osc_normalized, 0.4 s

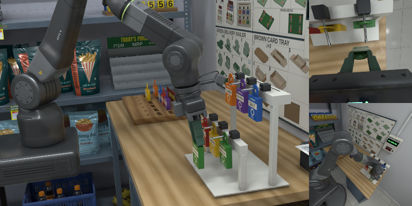R 488 -349 141, 17 1 -98, -2 -100 -1, 31. Base. Camera 200 -1248 504, 19 95 -27, 98 -21 -6

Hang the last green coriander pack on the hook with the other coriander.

[0.063, -0.089, -0.004, 0.000, 0.000, 0.000, 0.61, 0.000, 0.000, 0.000]
